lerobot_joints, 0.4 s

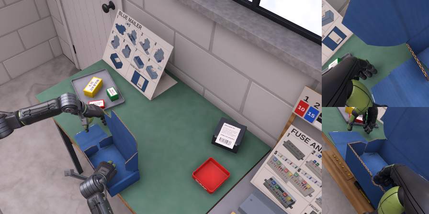R joints 51 25 -72 109 31 -65 58, 438 45 868, -5 23 -97, 90 43 6, 76, tips 15 2 125, 21 92 126, 4 93 125, -12 92 122, -28 94 108. L joints 47 40 -42 90 45 -78 24, 564 259 889, -13 4 -99, -98 11 13, 72, tips 15 -3 124, 21 -90 125, 4 -90 125, -13 -92 122, -27 -92 108. Torso joints 434. Base. Camera 236 -542 2012, 43 47 -77, 74 -67 0
{"right_j1.pos": 50.5, "right_j2.pos": 24.9, "right_j3.pos": -72.4, "right_j4.pos": 109.3, "right_j5.pos": 31.3, "right_j6.pos": -65.2, "right_j7.pos": 57.6, "right_grip.pos": 79, "right_thumb_x.pos": 15.1, "right_thumb_y.pos": 1.8, "right_thumb_z.pos": 124.5, "right_index_x.pos": 20.9, "right_index_y.pos": 91.9, "right_index_z.pos": 125.6, "right_middle_x.pos": 4.4, "right_middle_y.pos": 93.0, "right_middle_z.pos": 125.3, "right_ring_x.pos": -12.2, "right_ring_y.pos": 92.1, "right_ring_z.pos": 121.9, "right_little_x.pos": -27.5, "right_little_y.pos": 93.5, "right_little_z.pos": 107.6, "left_j1.pos": 47.4, "left_j2.pos": 40.4, "left_j3.pos": -42.1, "left_j4.pos": 89.6, "left_j5.pos": 44.5, "left_j6.pos": -77.9, "left_j7.pos": 24.1, "left_grip.pos": 75, "left_thumb_x.pos": 14.9, "left_thumb_y.pos": -2.9, "left_thumb_z.pos": 124.2, "left_index_x.pos": 21.0, "left_index_y.pos": -90.2, "left_index_z.pos": 125.5, "left_middle_x.pos": 3.8, "left_middle_y.pos": -90.3, "left_middle_z.pos": 125.5, "left_ring_x.pos": -12.9, "left_ring_y.pos": -91.5, "left_ring_z.pos": 122.0, "left_little_x.pos": -27.2, "left_little_y.pos": -91.6, "left_little_z.pos": 108.3, "t1.pos": 434.3, "forward.pos": 0.0, "left.pos": 0.0, "turn_left.pos": 0.0}

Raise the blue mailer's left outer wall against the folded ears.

{"right_j1.pos": 50.4, "right_j2.pos": 24.5, "right_j3.pos": -72.8, "right_j4.pos": 107.4, "right_j5.pos": 33.7, "right_j6.pos": -65.3, "right_j7.pos": 56.8, "right_grip.pos": 79, "right_thumb_x.pos": 15.2, "right_thumb_y.pos": 1.9, "right_thumb_z.pos": 124.5, "right_index_x.pos": 20.9, "right_index_y.pos": 92.1, "right_index_z.pos": 125.6, "right_middle_x.pos": 2.1, "right_middle_y.pos": 91.6, "right_middle_z.pos": 127.3, "right_ring_x.pos": -12.5, "right_ring_y.pos": 93.4, "right_ring_z.pos": 122.4, "right_little_x.pos": -28.0, "right_little_y.pos": 93.3, "right_little_z.pos": 107.6, "left_j1.pos": 44.0, "left_j2.pos": 40.9, "left_j3.pos": -42.5, "left_j4.pos": 90.4, "left_j5.pos": 42.8, "left_j6.pos": -75.2, "left_j7.pos": 25.0, "left_grip.pos": 75, "left_thumb_x.pos": 15.0, "left_thumb_y.pos": -3.3, "left_thumb_z.pos": 124.0, "left_index_x.pos": 21.0, "left_index_y.pos": -89.7, "left_index_z.pos": 125.2, "left_middle_x.pos": 3.8, "left_middle_y.pos": -90.2, "left_middle_z.pos": 125.1, "left_ring_x.pos": -12.8, "left_ring_y.pos": -90.9, "left_ring_z.pos": 122.0, "left_little_x.pos": -27.4, "left_little_y.pos": -92.6, "left_little_z.pos": 108.2, "t1.pos": 433.9, "forward.pos": 0.0, "left.pos": -0.1, "turn_left.pos": 0.0}
